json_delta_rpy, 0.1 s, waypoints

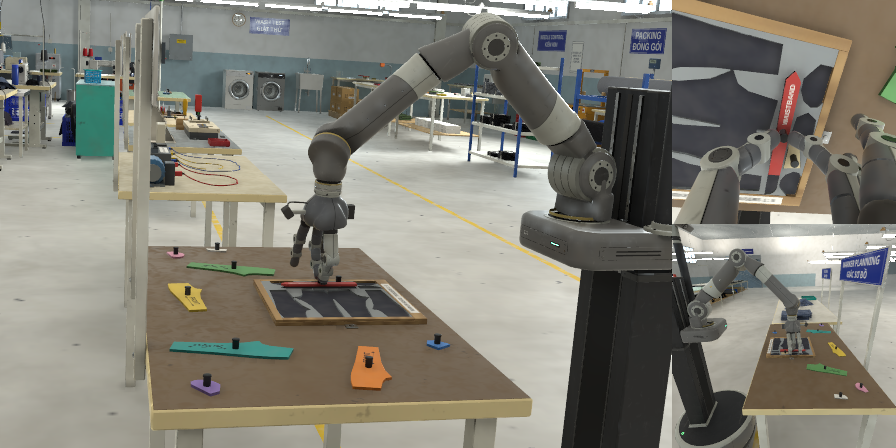R 631 -95 48, 0 -7 -100, 5 -100 7, 9, tips 0 -17 176, 30 95 176, 0 15 178, -30 95 176. Base. Camera 1218 1760 524, -31 -93 -19, -95 30 6

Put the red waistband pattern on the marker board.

{"arm": {"position": {"x": 0.0, "y": 0.1, "z": -4.4}, "grip": 0.00, "thumb": {"thumb_x": 0.0, "thumb_y": 5.5, "thumb_z": -1.8}, "index": {"index_x": 0.0, "index_y": -0.4, "index_z": 0.2}, "middle": {"middle_x": 0.0, "middle_y": -7.8, "middle_z": -3.1}, "ring": {"ring_x": 0.0, "ring_y": -0.4, "ring_z": 0.2}}, "base": {"forward": -0.1, "left": 0.0, "turn_left": 0.0}}
